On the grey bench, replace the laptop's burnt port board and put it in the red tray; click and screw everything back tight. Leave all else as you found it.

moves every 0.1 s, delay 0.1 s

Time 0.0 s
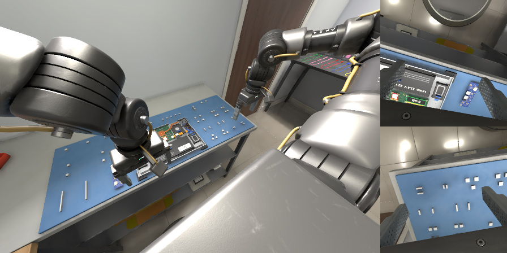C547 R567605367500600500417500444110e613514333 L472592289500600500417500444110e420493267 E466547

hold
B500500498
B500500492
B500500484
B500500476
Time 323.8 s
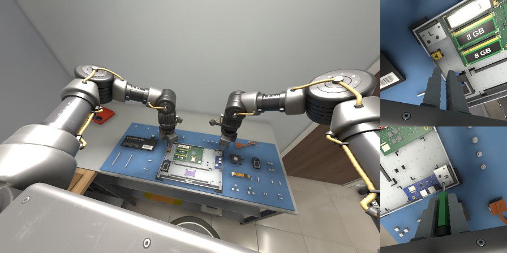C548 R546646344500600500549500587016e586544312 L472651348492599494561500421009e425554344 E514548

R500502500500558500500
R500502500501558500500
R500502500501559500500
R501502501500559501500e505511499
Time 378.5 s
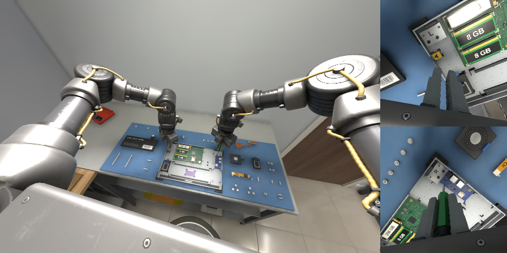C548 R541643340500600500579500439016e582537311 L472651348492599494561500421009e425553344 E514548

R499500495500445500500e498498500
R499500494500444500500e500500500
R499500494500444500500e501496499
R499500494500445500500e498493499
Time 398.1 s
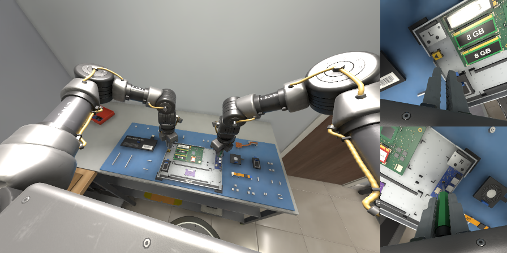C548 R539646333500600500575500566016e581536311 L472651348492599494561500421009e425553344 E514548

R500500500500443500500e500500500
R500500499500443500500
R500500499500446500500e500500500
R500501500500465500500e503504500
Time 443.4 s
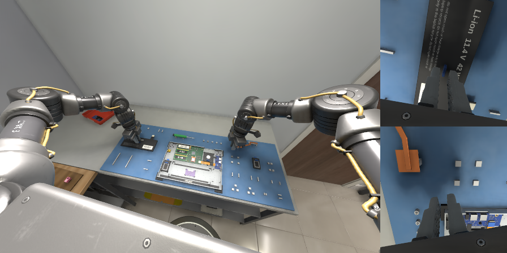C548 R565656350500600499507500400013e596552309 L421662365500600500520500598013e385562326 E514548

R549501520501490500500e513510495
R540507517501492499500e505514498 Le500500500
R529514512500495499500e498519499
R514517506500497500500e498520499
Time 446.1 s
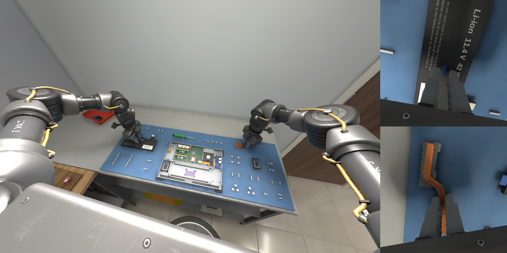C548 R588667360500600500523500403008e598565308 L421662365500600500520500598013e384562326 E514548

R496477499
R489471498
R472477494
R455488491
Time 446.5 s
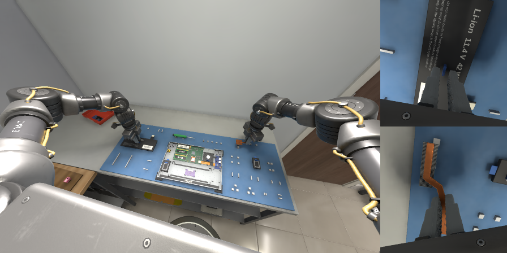C548 R585657360500600500523500403008e600559307 L420661365500600500520500598013e384562326 E514548

R446497489
R445499490
R445500489
R446500489e471501508
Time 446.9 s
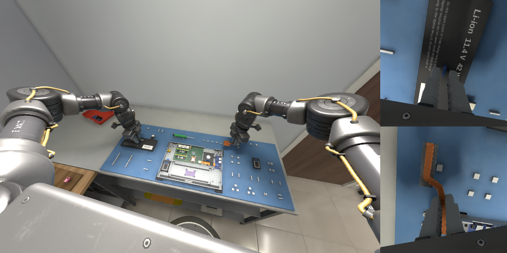C548 R564655355500600500523500403008e595557310 L421662365500600500520500598013e385562326 E514548

R446500489e468500507
R446500489500501500500
R445500489
R447500489
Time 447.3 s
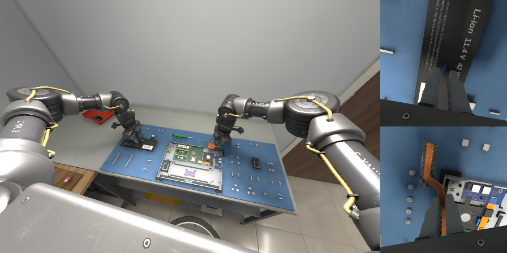C548 R541656351501600500522500403008e581558313 L421662365500600500520500598013e384562326 E514548

R450500490
R455501491
R467509493
R481517496
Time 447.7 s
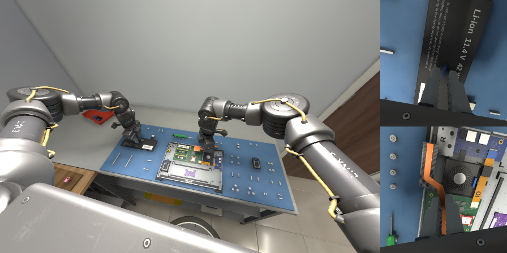C548 R521656347501600500522500403008e566560314 L421662365500600500520500598013e385562326 E514548

R493519498
R499515500
R500508500
hold
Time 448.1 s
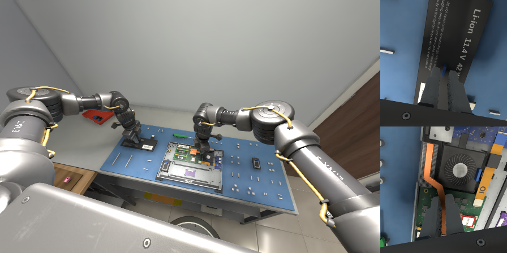C548 R517663346501600500522500403008e560566313 L420662365500600500520500598013e384562326 E514548

hold
hold
hold
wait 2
R501501499
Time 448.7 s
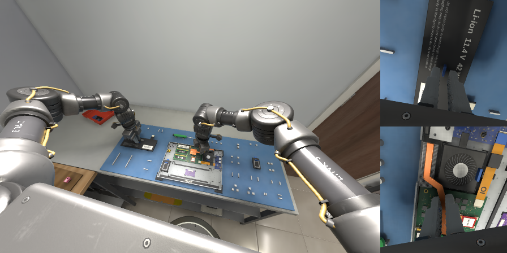C548 R517663346500600500522500403008e560566313 L420662365500600500520500598013e384562326 E514548

R501502499500501500500
R501504499
R500504500
R500504500
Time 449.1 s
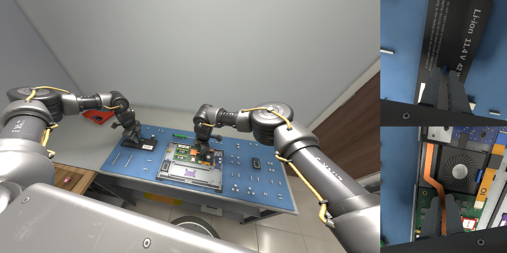C548 R518665346500600500521500402008e560567313 L421662365500600500520500598013e384562326 E514548

R500504500
R500504500
R500504500
hold
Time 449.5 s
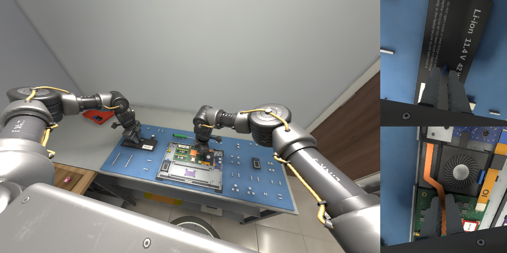C548 R518666346501600500521500402008e560568313 L421662365500600500520500598013e384562326 E514548

R500500500
hold
hold
hold
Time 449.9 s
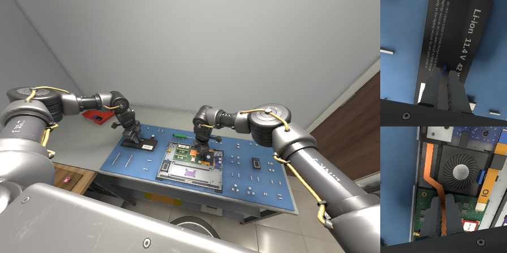C548 R517666346501600500522500402008e559568312 L421662365500600500520500598013e384562326 E514548

hold
hold
R501502500
R501503500
R501505500
R501506500
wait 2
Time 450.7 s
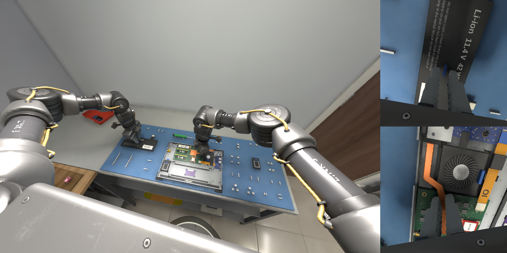C548 R518666346500600500522500402008e559569313 L421662365500600500520500598013e385562327 E514548

R501508500
R501510500
R501511500
R501513500
hold
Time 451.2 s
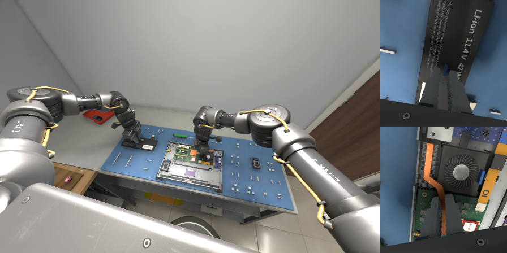C548 R518666347500600500522500402008e559569313 L421661365500600500520500598013e385562327 E514548

hold
R501509500
R501506500
R500503500
R500501500
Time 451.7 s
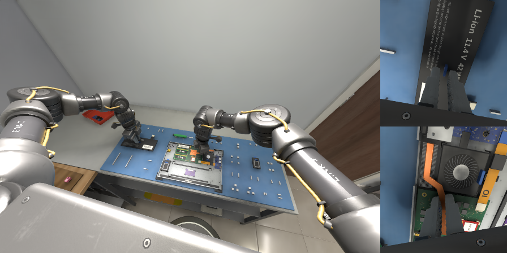C548 R518666346501600500522500402008e559568313 L421662365500600500520500598013e385562327 E514548

hold
R500501500
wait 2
R500501500500500500510
R500501500500500500506
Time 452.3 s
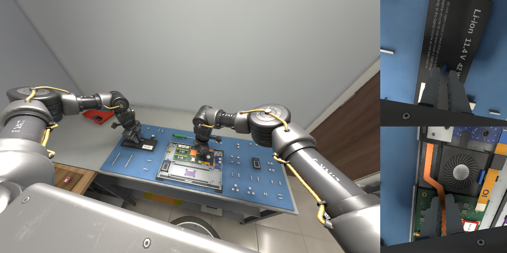C548 R518666346501600500522500402008e559568312 L421661365500600500520500598013e384562326 E514548

hold
hold
hold
hold
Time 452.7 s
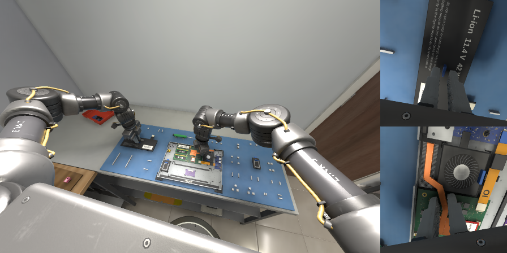C548 R517666346501600500522500402014e559569312 L421662365500600500520500598013e384562326 E514548

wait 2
R501498500
R501496500
R501495500500500501500
R501495499
hold
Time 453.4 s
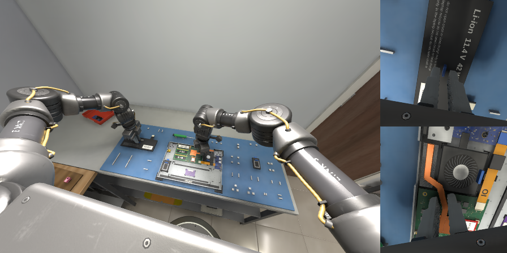C548 R518665346500600500522500402014e560568313 L421662365500600500520500598013e384562326 E514548

hold
hold
R499500500500500500486
hold
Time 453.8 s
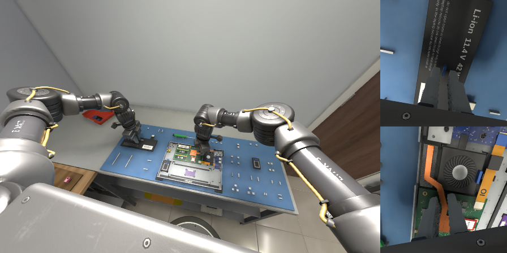C548 R518664346500600500522500402014e561567313 L421662365500600500520500598013e384562326 E514548

hold
hold
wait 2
R500502500
R501504500
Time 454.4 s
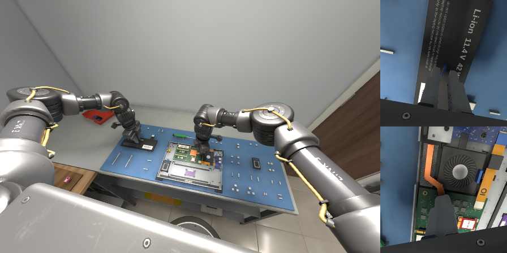C548 R518664346500600500522500402000e561567313 L421662365500600500520500598013e384562326 E514548

R501505500
R501505500
R500508500
R500510500
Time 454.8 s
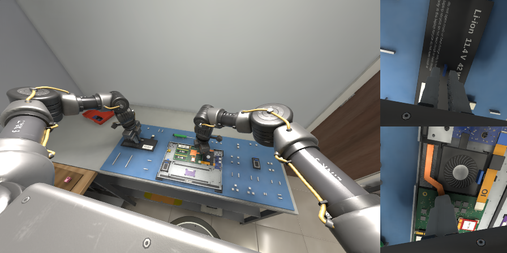C548 R518665346500600500522500402000e560568313 L421662365500600500520500598013e384562327 E514548

R501512500
R501514500
R501516500
R501517500
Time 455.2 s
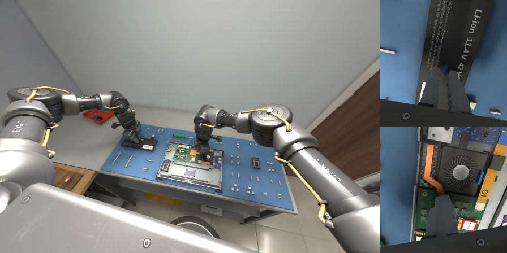C548 R518666347500600500522501402000e560569314 L421661365500600500520500598013e385562327 E514548

hold
R500517500
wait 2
R500512500
R500507500
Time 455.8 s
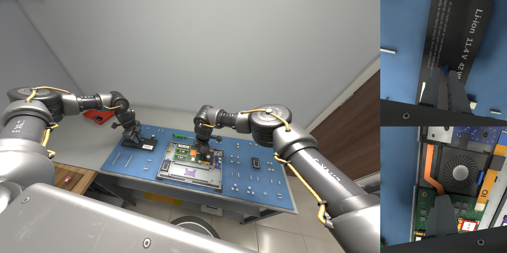C548 R518666347500600501522501402000e560569314 L421661365500600500520500598013e384562328 E514548

R500503500
R500499500
R500498500
hold
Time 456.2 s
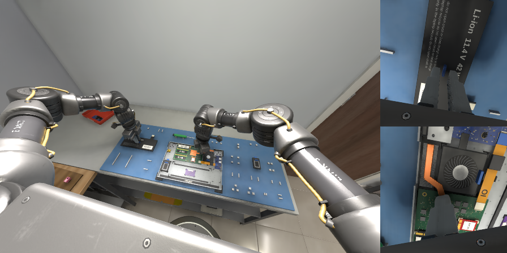C548 R518665346500600500522500402000e561568312 L421661365500600500520500598013e384562326 E514548

hold
hold
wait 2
R500494499
R502488499
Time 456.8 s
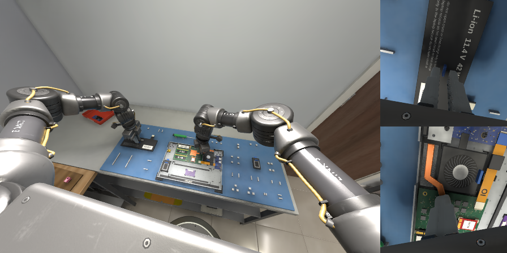C548 R518665346500600500522500402000e561568313 L421662365500600500520500598013e384562326 E514548

R507479499
R516476497500502500513
R532482495500505500500
R547493493500507500500e546491499
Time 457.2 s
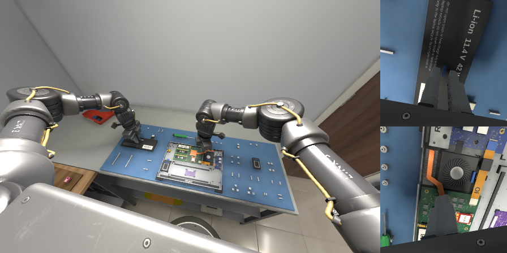C548 R521657345500600500521500402000e566563313 L421662365500600500520500598013e385562326 E514548

R554499492500508500500
R555500491499508500500
R553501491499508500500
R554500492500509500500
